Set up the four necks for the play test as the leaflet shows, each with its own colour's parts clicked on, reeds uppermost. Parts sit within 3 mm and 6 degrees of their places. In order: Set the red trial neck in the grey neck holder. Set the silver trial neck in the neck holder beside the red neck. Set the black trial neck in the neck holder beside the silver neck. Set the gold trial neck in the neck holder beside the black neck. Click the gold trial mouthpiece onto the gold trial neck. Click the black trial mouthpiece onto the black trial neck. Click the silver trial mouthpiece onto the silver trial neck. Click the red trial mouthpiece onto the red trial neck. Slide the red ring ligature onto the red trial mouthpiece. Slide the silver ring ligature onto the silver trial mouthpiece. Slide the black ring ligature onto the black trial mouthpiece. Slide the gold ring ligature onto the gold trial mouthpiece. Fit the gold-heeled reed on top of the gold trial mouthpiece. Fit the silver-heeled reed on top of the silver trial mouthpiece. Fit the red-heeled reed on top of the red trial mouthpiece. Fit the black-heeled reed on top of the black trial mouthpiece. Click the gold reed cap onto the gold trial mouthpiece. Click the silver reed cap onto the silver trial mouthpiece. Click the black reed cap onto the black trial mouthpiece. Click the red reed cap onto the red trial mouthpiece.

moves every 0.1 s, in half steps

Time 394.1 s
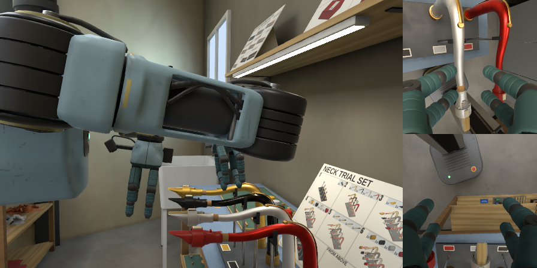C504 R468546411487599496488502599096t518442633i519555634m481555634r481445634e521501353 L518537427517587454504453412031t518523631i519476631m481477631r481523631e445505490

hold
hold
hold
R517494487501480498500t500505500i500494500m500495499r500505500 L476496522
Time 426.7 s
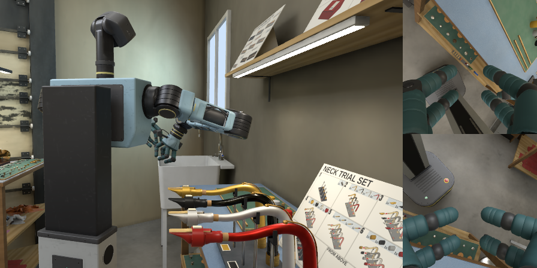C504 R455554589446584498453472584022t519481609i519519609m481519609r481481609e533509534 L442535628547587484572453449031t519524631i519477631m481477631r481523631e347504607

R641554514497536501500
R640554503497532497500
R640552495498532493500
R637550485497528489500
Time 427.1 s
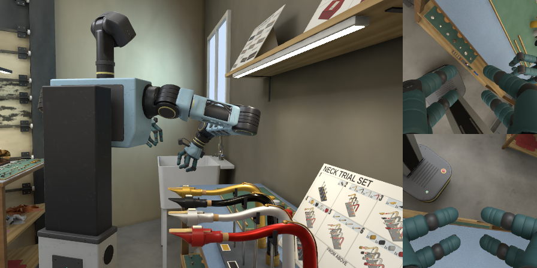C504 R480564590447585507471474592022t519481609i519519609m481519609r481481609e538505518 L442535628546587484572453449031t519524631i519477631m481477631r481523631e348504607

R638548477498526487500
R636546468497524484500
R638544464495522482500
R637538460494520479500
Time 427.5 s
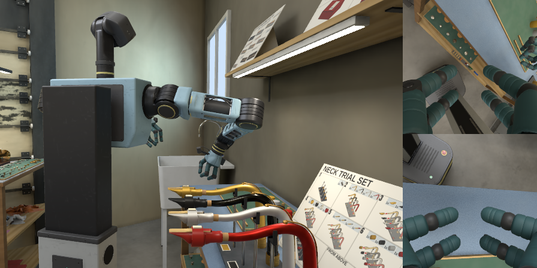C504 R501571586455588512481477595022t519481609i519519609m481519609r481481609e540498508 L442535628546587484572453449031t519524631i519477631m481477631r481523631e348504607

R636534456495518477500
R634526449493516475500
R634520444493514475500
R633516440492512472500
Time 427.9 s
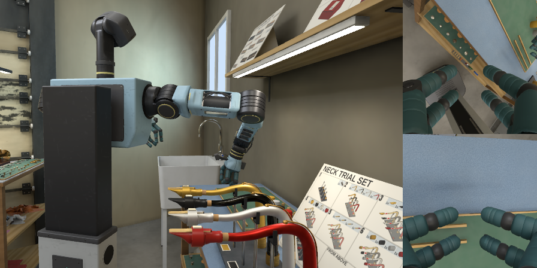C504 R526577578468594513488482598022t519481609i519519609m481519609r481481609e540493501 L442535628546587484572453449031t519524631i519477631m481477631r481523631e348504607

R633512438492510472500
R632506437491508470500
R632498437489506469500
R632488437488502467500
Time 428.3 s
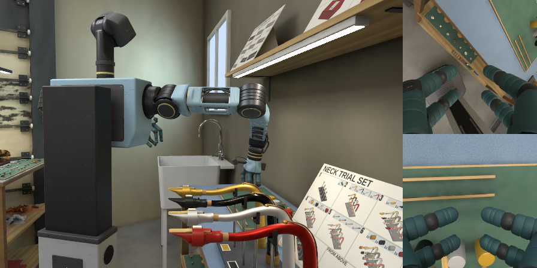C504 R550578567485598509491489599022t519481609i519519609m481519609r481481609e539488497 L442535628546587484572453449031t519524631i519477631m481477631r481523631e348504607

R630482437488500467500
R623486443489498469500
R614494453490498472500
R598512471492498480500
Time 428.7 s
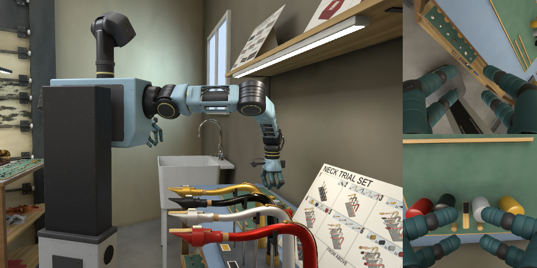C504 R575576557504600502489498599022t519481609i519519609m481519609r481481609e539486495 L442535628546587484572453449031t519524631i519477631m481477631r481523631e347504607

R584530487495500488500
R573544501
R567550507
R558548508
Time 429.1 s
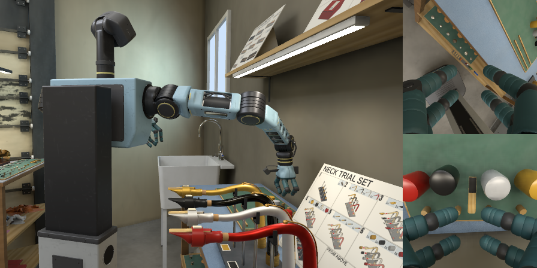C504 R589584556507600501489500599022t519481609i519519609m481519609r481481609e540494501 L442535628546587484572453449031t519524631i519477631m481477631r481523631e347504607

R546540506e500548552
R528526505
hold
hold
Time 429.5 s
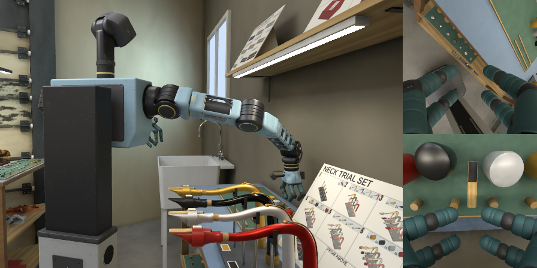C504 R594588557507600501489500599022t519481609i519519609m481519609r481481609e540500508 L442535628546587484572453449031t519524631i519477631m481477631r481523631e347504607

hold
R496498501
hold
hold
R496498501
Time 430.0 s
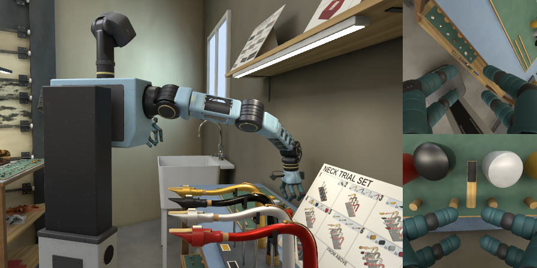C504 R594588557508600501489500599022t519481609i519519609m481519609r481481609e540500508 L442535628546587484572453449031t519524631i519477631m481477631r481523631e347504607

R494498500
R494496500
hold
hold
hold
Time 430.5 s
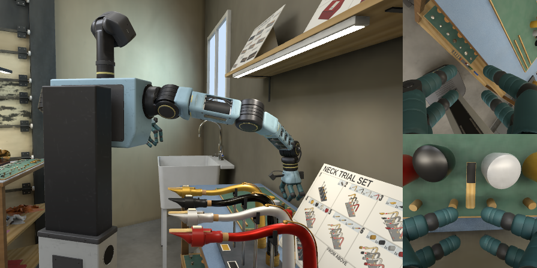C504 R593588557508600501489500599022t519481609i519519609m481519609r481481609e540500508 L442535628546587484572453449031t519524631i519477631m481477631r481523631e347504607

R498512499
R497526501
R497542501501498498500
R499548502
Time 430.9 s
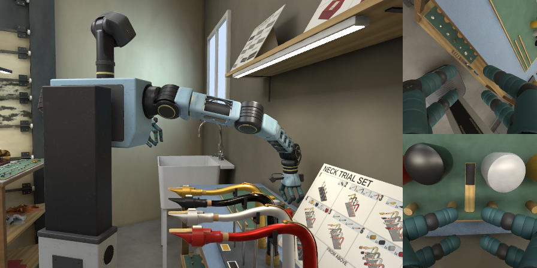C504 R593592558508600501489500599022t519481609i519519609m481519609r481481609e539502510 L442535628546587484572453449031t519524631i519477631m481477631r481523631e347504607

R500552500
R501548498
R501540498
R499532497
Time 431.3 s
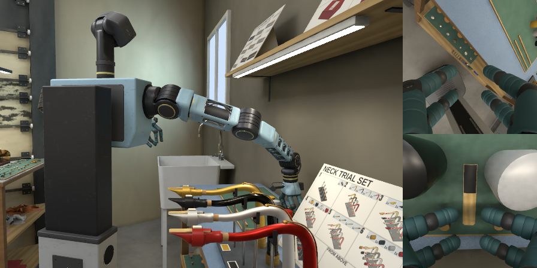C504 R594601558508600501488500599022t519481609i519519609m481519609r481481609e538508514 L442535628546587484572453449031t519524631i519477631m481477631r481523631e347504607

R499518497
R499508497498500499500
R498500499
hold
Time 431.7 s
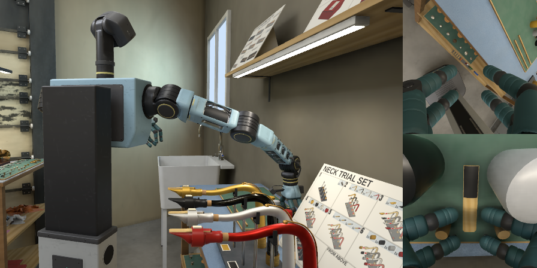C504 R594603558508600501488500599022t519481609i519519609m481519609r481481609e537510516 L442535628546587484572453449031t519524631i519477631m481477631r481523631e347504607

hold
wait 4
R496498499
Ri500501501
Rt500505500i500496501m500495500r500505500
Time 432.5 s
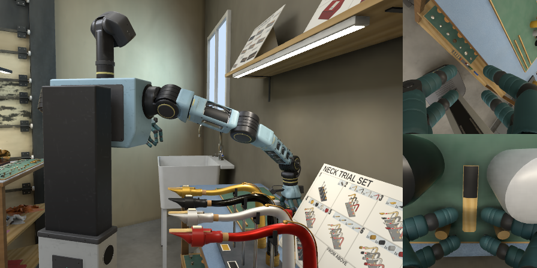C504 R594603558508600500488501599022t519481609i519519609m481519609r481481609e537510516 L442535628546587484572453449031t519524631i519477631m481477631r481523631e348504607

hold
Rt500505500i500495500r500505500
R499500497t500505500i500495500m500495500r500505500
Rt500505500i500495500m500495500r500505500
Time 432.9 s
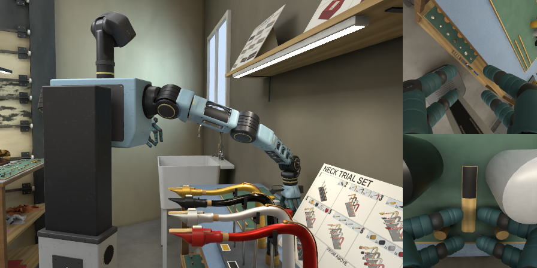C504 R594603558508600500488500599012t519487609i519515609m481514609r481487609e537510516 L442535628546587484572453449031t519524631i519477631m481477631r481523631e347504607

R499498497t500505500i500495500m500495500r500505500
Rt500505500i500495500m500495500r500505500
Rt500505500i500495500m500495500r500505500
R496500499t500500499i500500499m500495500r500505500
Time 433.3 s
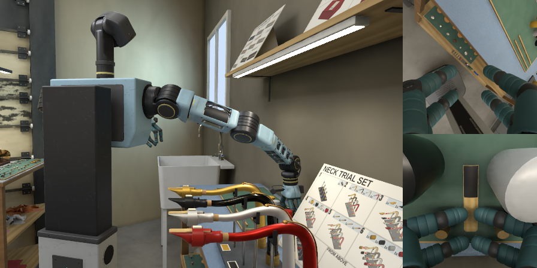C504 R594603558508600500488501599005t519491610i519512610m481508609r481492609e537510516 L442535628546587484572453449031t519524631i519477631m481477631r481523631e347504607

Rt500501499i500498499m500500499r500500499
Rt500503497i500496497m500498498r500502498
R496498499i500495497m500498497r500502497
hold
hold
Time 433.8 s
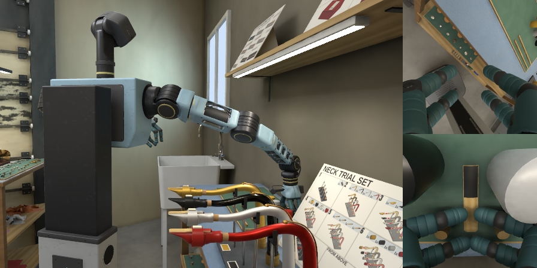C504 R594603558508600500488501599005t519490609i519512609m481507608r481494608e537510516 L442535628546587484572453449031t519524631i519477631m481477631r481523631e348504607

hold
R498500499
hold
hold
hold
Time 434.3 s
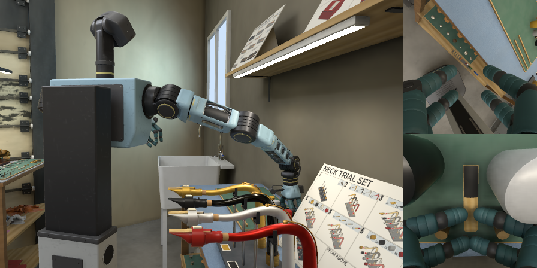C504 R594603558508600500488501599005t519490609i519512609m481507608r481494608e537510516 L442535628546587484572453449031t519524631i519477631m481477631r481523631e347504607

hold
R496494499
R496490499
R497484497
R497478497
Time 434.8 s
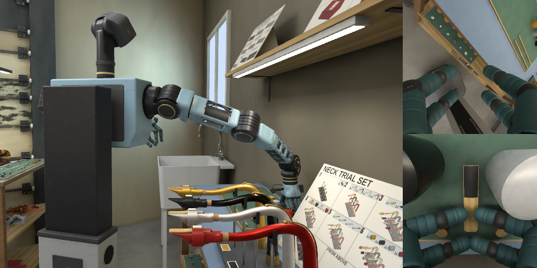C504 R594602558508600500488501599005t519491609i519512609m481507608r481494608e538509515 L442535628546587484572453449031t519524631i519477631m481477631r481523631e348504607

R495472496
R494466498
R494458498
R492448498
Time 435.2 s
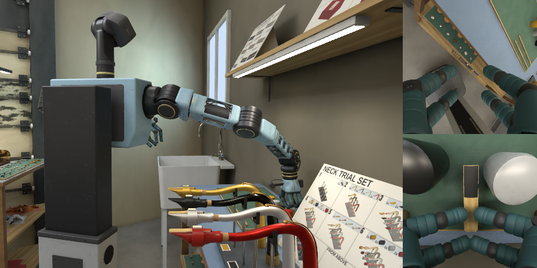C504 R594596558508600500488501599005t519491609i519512609m481507608r481494608e539505512 L442535628546587484572453449031t519524631i519477631m481477631r481523631e347504607

R490436497
R484432497
R468438496
R446452493
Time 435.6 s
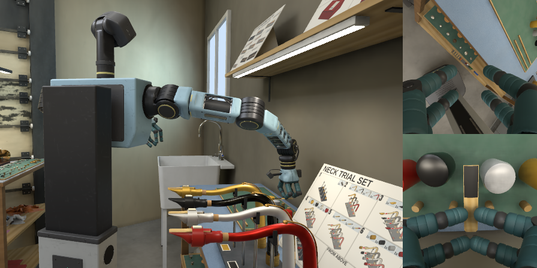C504 R590586558509600501488501599005t519491609i519512609m481507608r481494608e540498506 L442535628546587484572453449031t519524631i519477631m481477631r481523631e347504607

R423472490502498501500
R406486486
R394494485499498502500
R389496485499498502500
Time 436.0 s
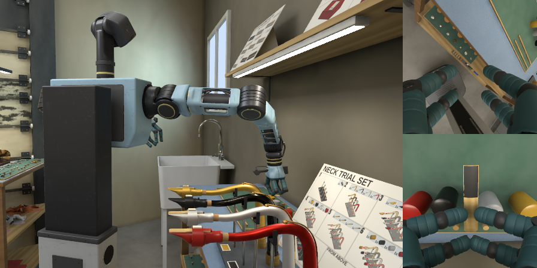C504 R575583556509600501487500599005t519491609i519512609m481507608r481494608e539489497 L442535628546587484572453449031t519524631i519477631m481477631r481523631e347504607

R389496485499496502500
R393500487
R405510488
R423524490
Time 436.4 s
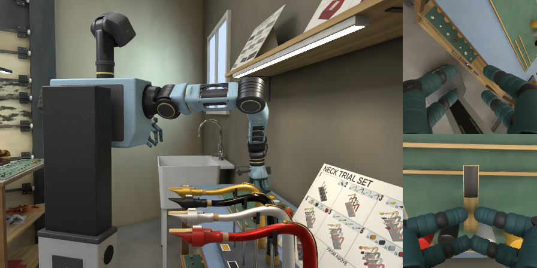C504 R557584554509600501485500599005t519491609i519512609m481507608r481494608e538484493 L442535628546587484572453449031t519524631i519477631m481477631r481523631e348504607

R452536493
R474540496
R489530496
R494516498
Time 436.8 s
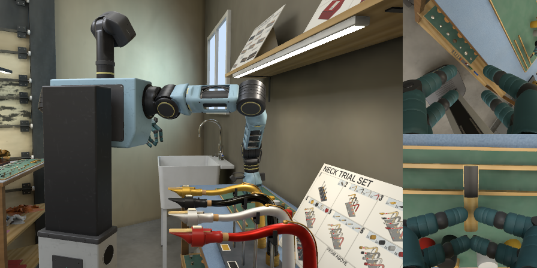C504 R553590553508600501485500599005t519491609i519512609m481507608r481494608e539486494 L442535628546587484572453449031t519524631i519477631m481477631r481523631e348504607

hold
hold
hold
R499514497500498500500
